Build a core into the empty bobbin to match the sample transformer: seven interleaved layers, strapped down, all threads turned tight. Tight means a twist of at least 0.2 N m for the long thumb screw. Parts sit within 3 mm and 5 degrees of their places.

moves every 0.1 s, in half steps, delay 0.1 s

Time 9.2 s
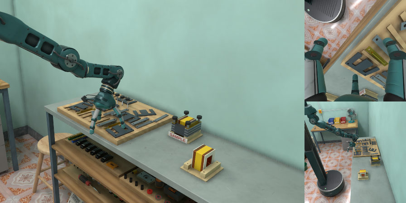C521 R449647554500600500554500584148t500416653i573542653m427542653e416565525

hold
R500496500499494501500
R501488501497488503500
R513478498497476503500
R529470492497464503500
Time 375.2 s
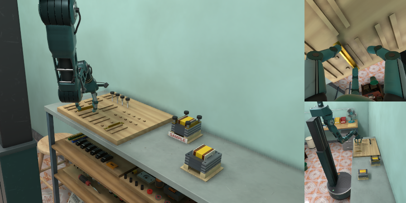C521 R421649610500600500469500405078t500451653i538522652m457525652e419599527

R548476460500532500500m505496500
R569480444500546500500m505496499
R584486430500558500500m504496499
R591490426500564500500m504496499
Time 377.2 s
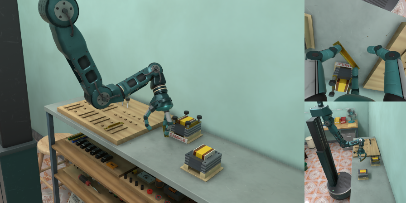C521 R514640536500600501452499588077t500451652i538522652m458524652e449598516

R593488420499568499500m504495500
R588484420500568500500m504495499
R577482426500560500500m504495499
R563484438499550499500m504495499
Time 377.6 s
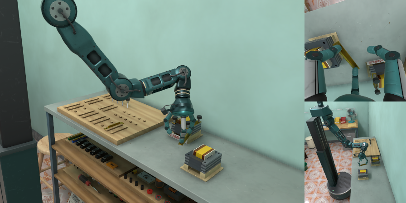C521 R533637519500600501500499600077t500451652i538522652m458524653e468588515

R542488455499536499500m504495499
R525494474500522500500m504495500
R510498490500510500500m504495500
R503498497m504495500
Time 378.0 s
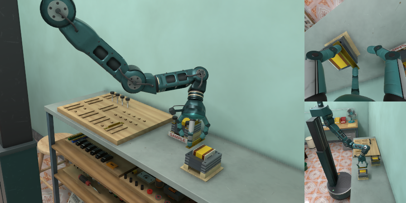C521 R541636510500600500523500597077t500451652i538522652m458524652e481578512

Rm504495499
Rm504495499
Rm504495499
Rm504495499
Rm504495499
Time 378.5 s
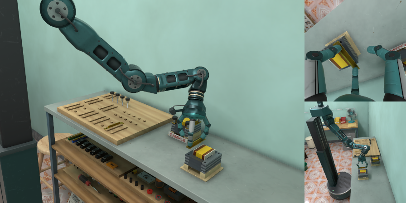C521 R541635510500600500523500597077t500451652i538522652m458524652e481578512

Rm504495500
Rm504495500
Rm504495500
Rm504495499
R499502501m504495499
R500508503500502500500m504495499
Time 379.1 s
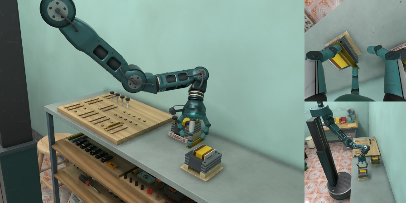C521 R541635510500600500523500597077t500451652i538522652m458524653e481578512

R500516503m504495499
R500522500500502500500m504495499
R500524500499502499500m504495500
R501522499m504495500
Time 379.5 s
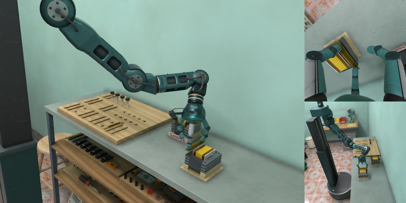C521 R541639510500600500525500597077t500451652i538522652m458524652e482577512

R501516499m504495500
R503512497m504495499
Rm504495499
R500504500m504495499
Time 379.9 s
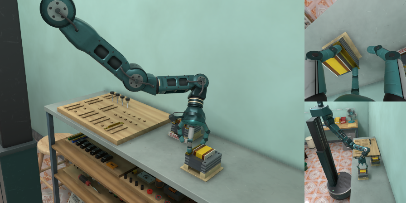C521 R542643510500600500525500597077t500451652i538522652m458524652e482577512

Rm504495499
R500500500m504495499
Rm504495500
Rm504495500
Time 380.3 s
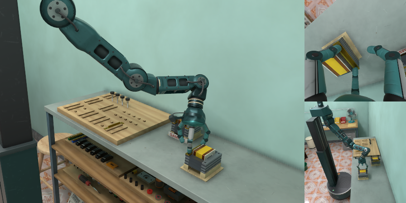C521 R542643510500600500525500597077t500451652i538522652m458524652e482577512

Rt500503500m503497500
Rt500501500m501499500
Rt500499500i501500500m500500499
Rt500499500i501501500m499501500
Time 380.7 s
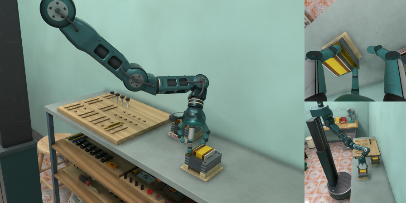C521 R542643510500600500525500597078t500450652i538522652m457525653e482577512

Rt500498500i502501500m498501500
Rt500497500i503502500m498501500
Rt500496500i504502500m497502500
Rt500498500i506504500m498501500
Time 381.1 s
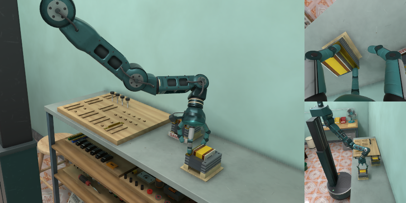C521 R542643510501600500525500597083t500448652i540523652m455526652e482577512

hold
hold
Ri502501500
hold
hold
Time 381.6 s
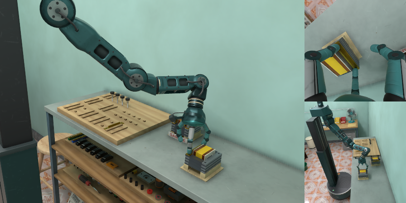C521 R542643510500600500525500597089t500446652i545526652m454527652e482577512

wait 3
R500494500
R500488500
R500478500
R499472501
R499470501
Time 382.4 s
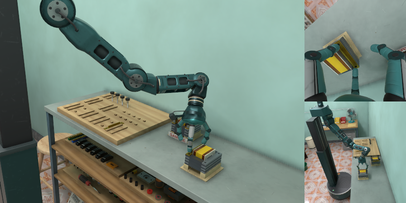C521 R542640510501600500525500597089t500446652i546526652m454527652e482577512

R500476500
R500486500
hold
hold
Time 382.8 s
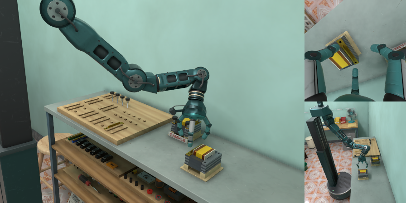C521 R542635510501600500525500597089t500446652i546526652m454527652e482577512

hold
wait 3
R510494510501502499500t500496500i504502501m496502500
R522488526501504496500
R537480551504508490500t500497500
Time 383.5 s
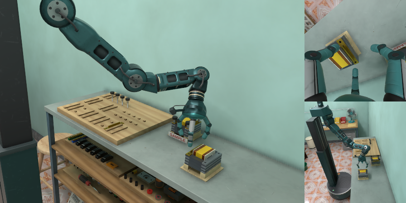C521 R543635511501600500526500597091t500446652i546527652m453527652e482576512

R548472572508512486500
R549468592512522481500
R541468606515534478500
R522472614521546481500
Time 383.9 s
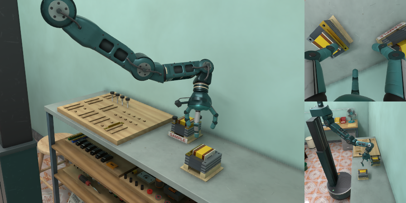C521 R552630525511599504535492593097t500443652i549528653m450529652e489566519

R507478616526556483500
R491486612531564490500
R480492604534568499500
R468496596534570507500
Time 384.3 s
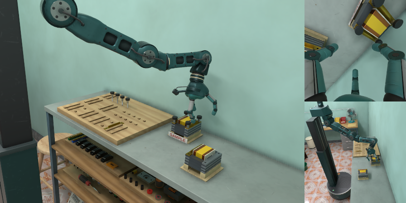C521 R554625550526596514566472570097t500443652i549528653m450529652e491558528

R457500591532570516500
R445504583528570523500
R435506576524568527500
R423508565518566530500
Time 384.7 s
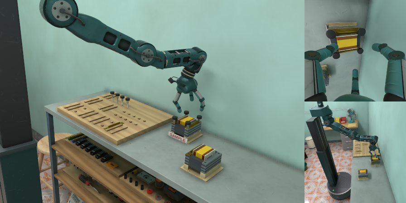C521 R546625570526594520593470521097t500443652i549528653m450529652e488559532

R414510557514562532500
R405512546508560532500
R395512536503556532500
R386512525497552530500
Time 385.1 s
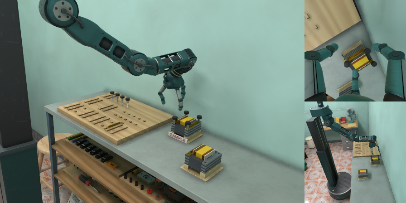C521 R528626583514597519596491473097t500443652i549528653m450529652e480570533

R382512516494546527500
R377514506492540523500
R375516496492534520500
R375520490491528516500
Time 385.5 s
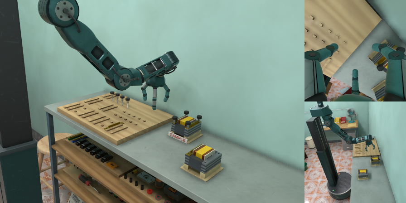C521 R502629586501599512581507442097t500443652i549528653m450529652e465585530

R378522485492522512500
R376526480495514509500
R380530479496506507500
R389534479500500506500
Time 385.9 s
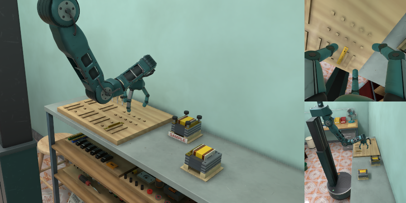C521 R476634583494600507570510429097t500443652i549528653m450529652e446596522

R404534479503498503500
R430526484504496501500
R456518492
R480510498
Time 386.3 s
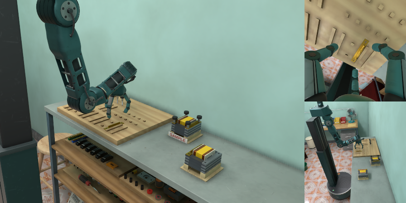C521 R455640579492599508570511430097t500443652i549528653m450529652e433602512

R496502499500498500500
hold
R500500500
hold
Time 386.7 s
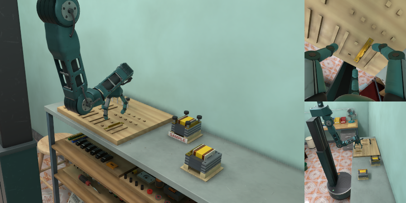C521 R452641579492599508571512431097t500443652i549528653m450529652e431603511

hold
hold
R501506501
R501516501
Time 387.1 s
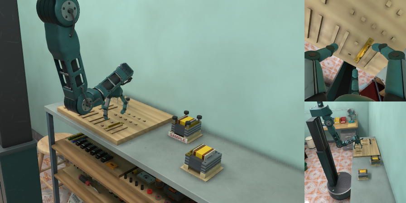C521 R452641579492599508571512431097t500443652i549528653m450529652e431603511

R500526500
R500536500
R500540500
R500538500
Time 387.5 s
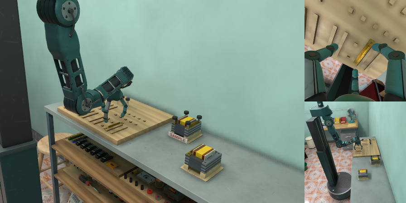C521 R453646579492599508571512431097t500443652i549528653m450529652e431603510

R500530500
R500520500
R500512500
R500506500
